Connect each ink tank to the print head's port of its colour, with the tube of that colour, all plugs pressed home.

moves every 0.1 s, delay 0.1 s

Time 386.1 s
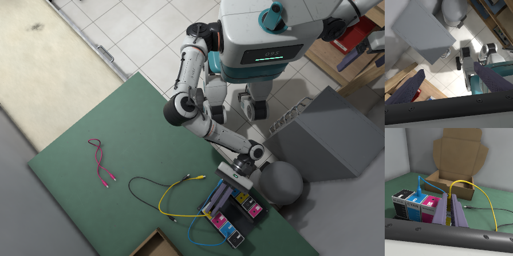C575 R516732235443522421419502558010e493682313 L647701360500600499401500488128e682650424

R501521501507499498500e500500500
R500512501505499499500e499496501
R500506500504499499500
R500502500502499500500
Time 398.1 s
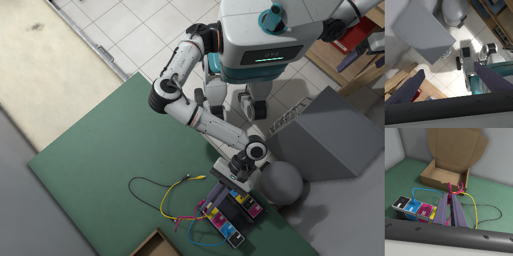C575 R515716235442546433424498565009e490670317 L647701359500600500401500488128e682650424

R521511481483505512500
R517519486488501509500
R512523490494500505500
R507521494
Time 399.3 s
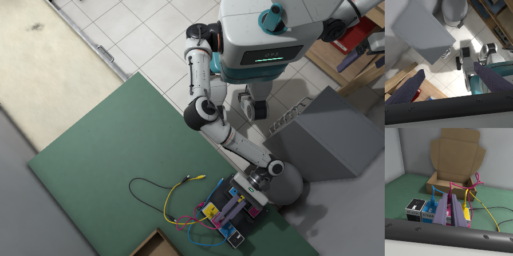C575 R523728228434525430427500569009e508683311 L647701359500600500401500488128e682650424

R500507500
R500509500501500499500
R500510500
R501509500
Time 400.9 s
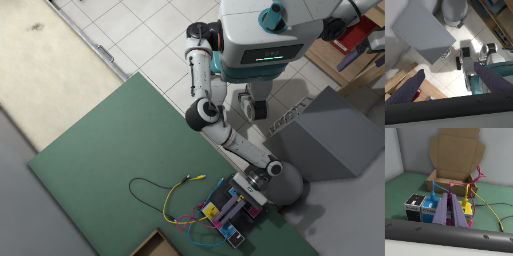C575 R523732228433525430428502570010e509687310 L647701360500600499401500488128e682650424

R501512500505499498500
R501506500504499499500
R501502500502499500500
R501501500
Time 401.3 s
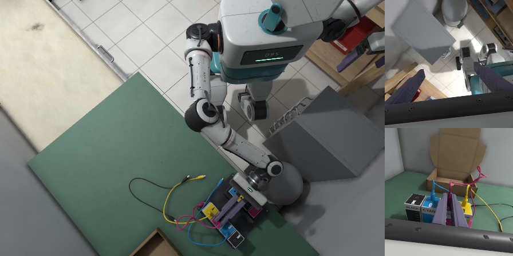C575 R523732228433526430428500569010e509686310 L647701359500600500401500488128e682650424

hold
hold
R500501500500500500510
hold
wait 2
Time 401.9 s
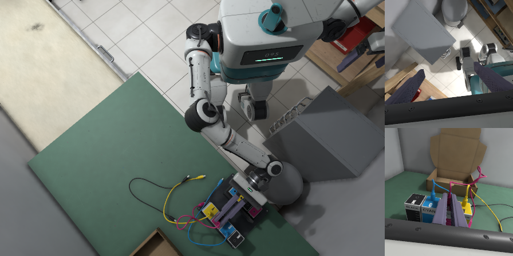C575 R523733228433526430428500569019e509686310 L647701359500600500401500488128e682650424

hold
hold
R504498504
R510495511
R514490520502500498500
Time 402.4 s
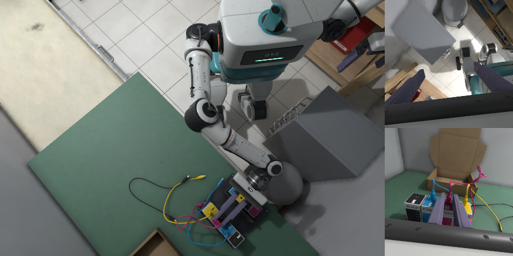C575 R525732229433526430428500569020e510685310 L647701359500600500401500488128e682650424

R513483527505501495500e497479505
R504481529510502490500
R492484526515504485500
R483490522519505482508e465480510
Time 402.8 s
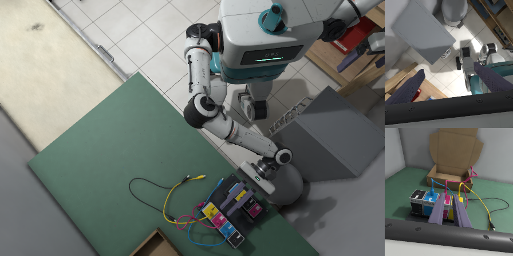C575 R528725241436541435429500570020e503676313 L647701359500600500401500488128e682650424

R479496519520504480500e461486511
R478501518520505478500e460495510
R477504516520505477500
R477505515519505478500
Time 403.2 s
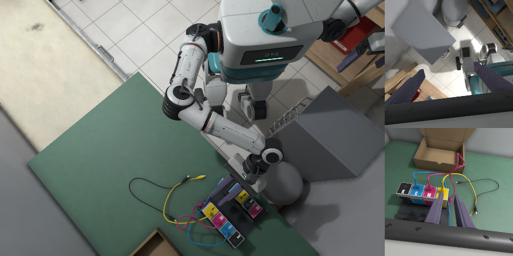C575 R520724248448572453433500574028e490672317 L647701359500600500401500488128e682650424

R478507515519505478500
R479510515518504478500
R479512514517504478500
R481513513517505478500
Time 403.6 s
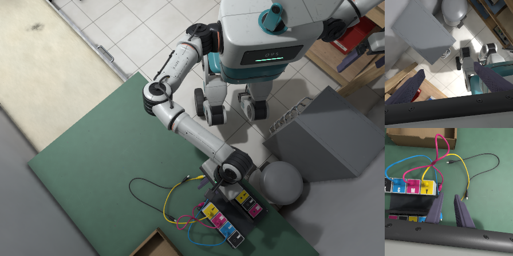C575 R509727256480597484439501579028e472678322 L647701359500600500401500488128e682650424

R482515512516504478500
R484517511515504479500
R485519510515504479500
R486521510513503481500
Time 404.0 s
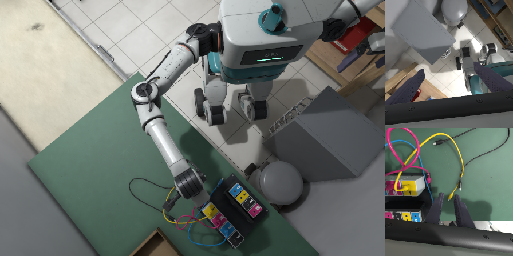C575 R502734261513599509445500583028e465686323 L647701359500600500401500488128e682650424

R486524510510503484500
R488524508507503489500
R490521506504501494500
R494514504
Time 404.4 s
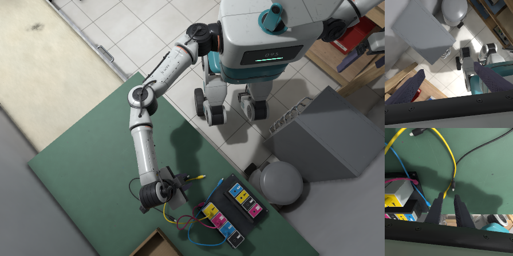C575 R496743265534592521448500586028e462692324 L647701359500600500401500488128e682650424

hold
hold
R500500500
hold
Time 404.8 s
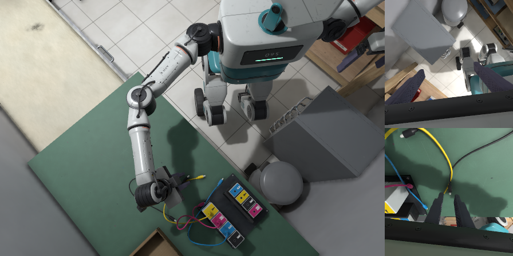C575 R495747266536591522448500585028e461694325 L647701359500600500401500488128e682650424

R500504500500498500500
R500512500499492501500
R500519500499488502500
R500521501499488502500
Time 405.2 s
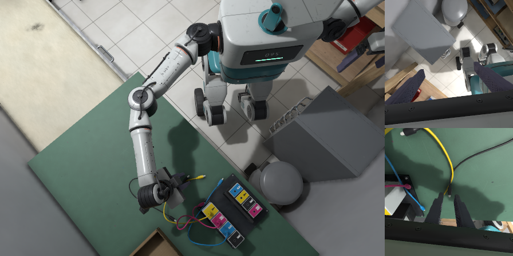C575 R495752266532592524439500579028e463696324 L647701359500600500401500488128e682650424

R500519501499491501500
R500514500
R499508499
hold
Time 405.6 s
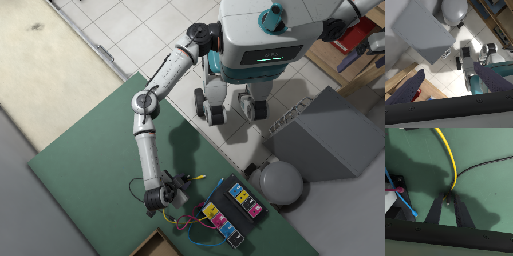C575 R495758266529592526433500574028e464698323 L647701359500600500401500488128e682650424

hold
R500500500500500501472
hold
hold
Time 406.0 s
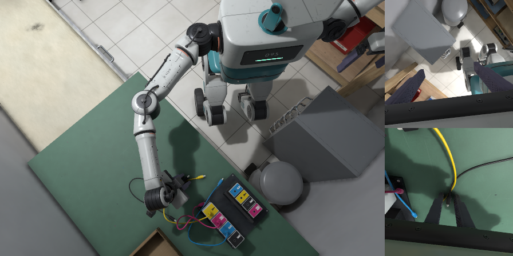C575 R495758266528592526433500574028e464698323 L647701359500600500401500488128e682650424

hold
hold
hold
hold
hold
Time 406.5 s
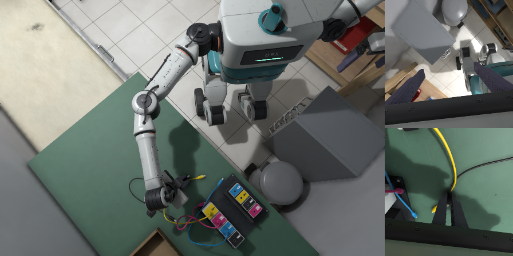C575 R495758266528592526433500574010e464698323 L647701359500600500401500488128e682650424

R503488501
R506476502499499500500
R512468502496497504500
R518465503493494508500
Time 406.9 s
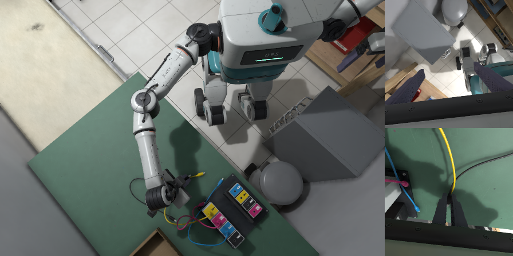C575 R497749267526594524432500573010e463694323 L647701359500600500401500488128e682650424

R521466503488491511500
R519470503485490513500
R518471502483489514500e499477506
R519471501481488515500
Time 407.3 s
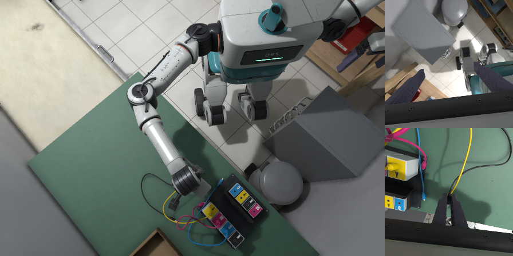C575 R506735268504600504421500562010e463685325 L647701359500600500401500488128e682650424

R520470502479487515500
R520468503478487514500
R521463503477488512500
R524457503476488512500
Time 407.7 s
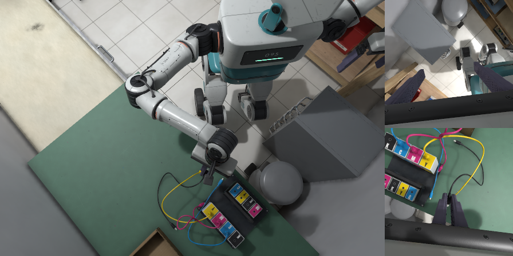C575 R514722269486595473412500547010e463678327 L647701359500600500401500488128e682650424

R526452503475489511500
R526449503474489510500
R525448503474489509500e510476507
R525447503474490508500e511476508
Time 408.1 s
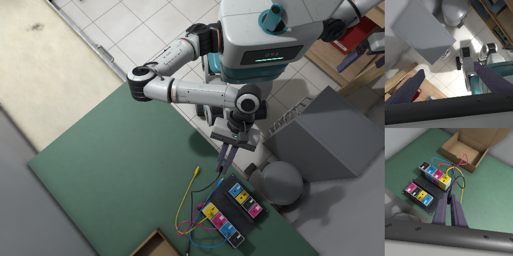C575 R525700270479574436405500531010e467668329 L647701359500600500401500488128e682650424

R525447501476492506500e512479506
R524448496478493505500e513482504
R524454483482495504500e517485500
R523465470487498503500
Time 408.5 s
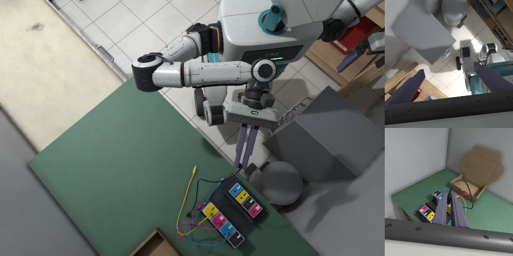C575 R538675267483542411402500518010e475657331 L647701359500600500401500488128e682650424

R516487458491505502500
R509509451493512501500
R503522452494517501500
R500528456496519501500
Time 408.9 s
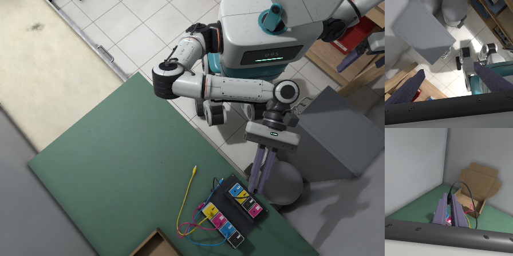C575 R543675248468532411406500534010e491658323 L647701359500600500401500488128e682650424

R498532458497519502500
R497536459496516502500
R497541461495510502500
R496545464495504503500
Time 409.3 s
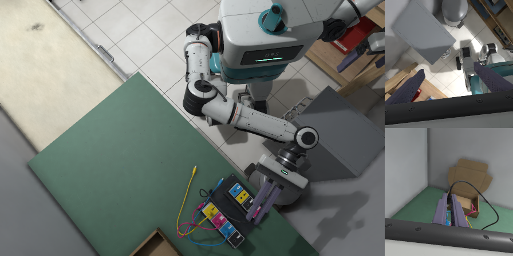C575 R542690229446525419417500555010e510669315 L647701359500600500401500488128e682650424

R495550470495501504500
R494554476494500504500e510532490
R493554478495500503500e509533492
R493549479497500502500e508533494
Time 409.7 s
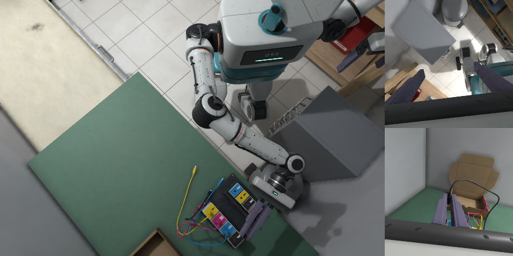C575 R540712218444515419418500557010e516683311 L647701359500600500401500488128e682650424

R494540483498499501500e506526496
R495529488
R497519493
R499513498
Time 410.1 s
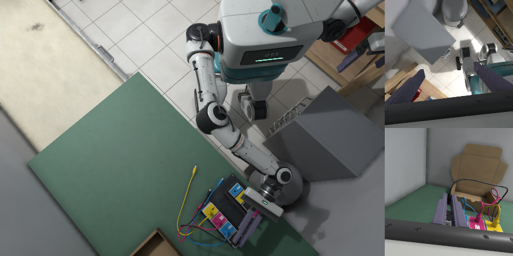C575 R537725212444513418417500556010e518691310 L647701359500600500401500488128e682650424

R500507500
hold
hold
hold
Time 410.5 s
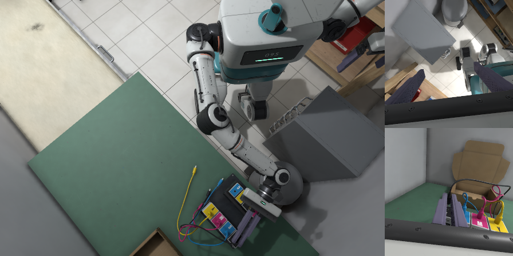C575 R538728212445513418417500556010e518694310 L647701359500600500401500488128e682650424

hold
hold
hold
hold
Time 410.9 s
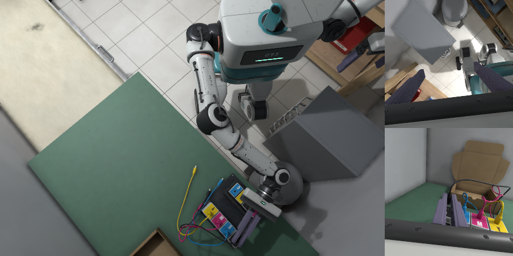C575 R537728212445513418417500556010e518694310 L647701359500600500401500488128e682650424

hold
hold
hold
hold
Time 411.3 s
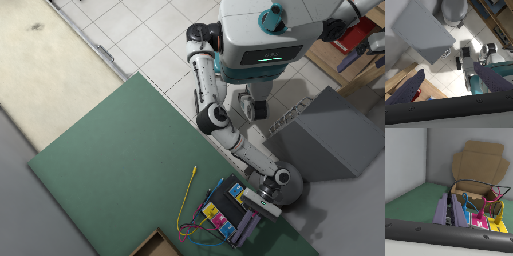C575 R537728212445513418417500556010e518694310 L647701359500600500401500488128e682650424

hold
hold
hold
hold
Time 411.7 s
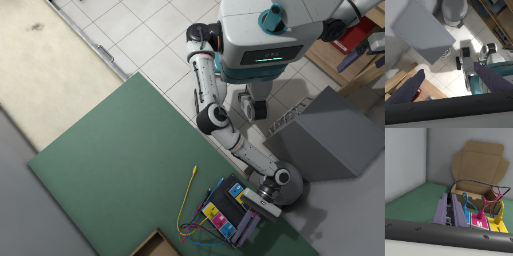C575 R537728212445513418417500556010e518694310 L647701359500600500401500488128e682650424

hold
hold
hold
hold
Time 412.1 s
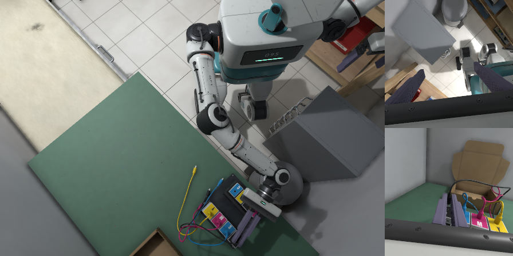C575 R537728212445513418417500556010e518694310 L647701359500600500401500488128e682650424

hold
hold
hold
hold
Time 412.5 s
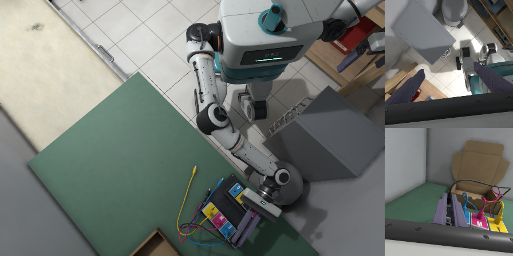C575 R537728212445513418417500556010e518694310 L647701359500600500401500488128e682650424

R500502500
R500505501
R500506501
R500507500
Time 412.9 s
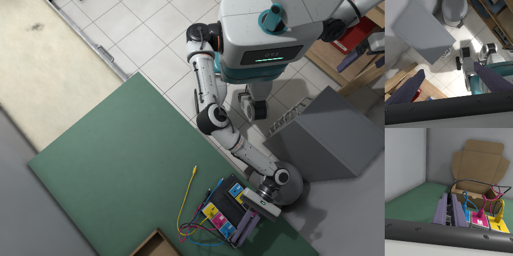C575 R537729212445513418417500556010e518695309 L647701359500600500401500488128e682650424

R500509500501500500500
R500510500502500499500
R500509500
hold
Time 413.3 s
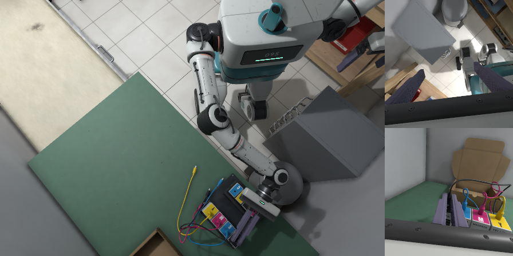C575 R537731212444513418417501556010e519696309 L647701359500600500401500488128e682650424

hold
hold
R501514500503500499500
R501519500504500498500
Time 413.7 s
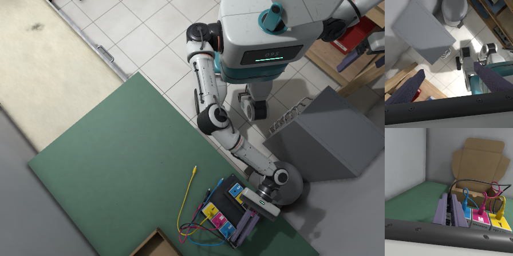C575 R537731212444513418417501556010e519696309 L647701359500600500401500488128e682650424

R501523501505500497500
R501527501506500497500
R501529501507499497500
R501529501507499497500
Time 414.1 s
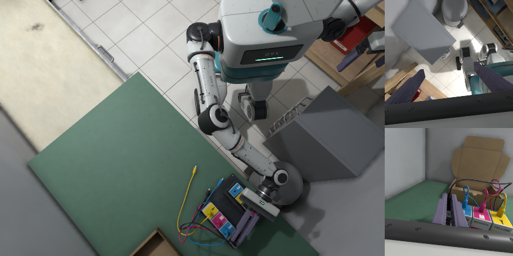C575 R537733212444513418417501556010e519697309 L647701360500600499401500488128e682650424

R501530501
R501529501
R501521501506500498500
R501513500504500499500
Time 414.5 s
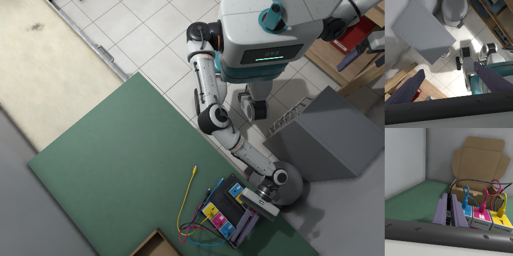C575 R537733212444513418417501556010e519697309 L647701360500600499401500488128e682650424

R501507500503500499500
R500503500502500500500
R500502500
R500501500
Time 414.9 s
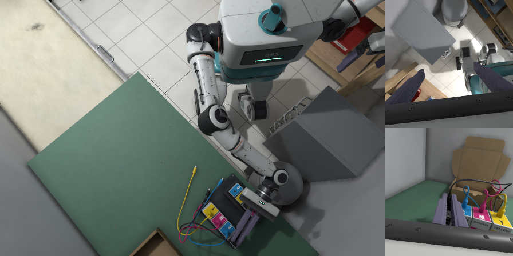C575 R537733212444513418417500556010e519697309 L647701359500600500401500488128e682650424

hold
hold
R500501500500500500510
hold
hold
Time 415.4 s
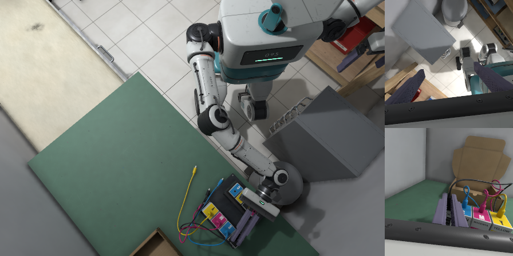C575 R537733212444514418417500556011e519697309 L647701359500600500401500488128e682650424

hold
R504499505500499499500
R509497514
R511492523502497498500
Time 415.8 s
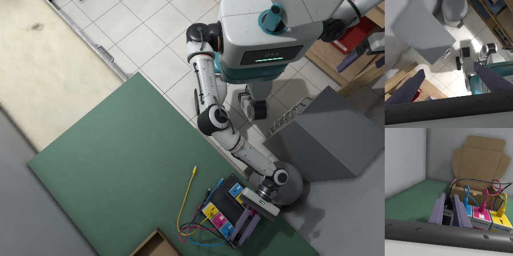C575 R539733214445514418417500556020e518695309 L647701359500600500401500488128e682650424

R511485531505495495500
R504481533509495492500
R495483531514494489500
R487488529518493487500
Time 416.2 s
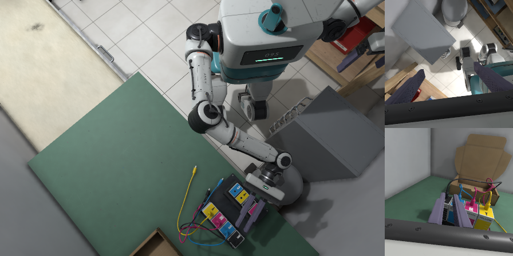C575 R542726227453528416413503549020e504684311 L647701359500600500401500488128e682650424

R481495529522493485500e444479514
R478503530524493484500
R476509531525492483500
R474516531528492482500
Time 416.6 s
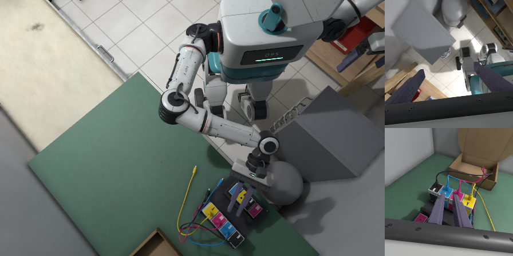C575 R534725240473563427409509541020e478679318 L647701359500600500401500488128e682650424

R475523530530492482500
R478530527528492483500
R482535523524493485500
R486533517517496489500
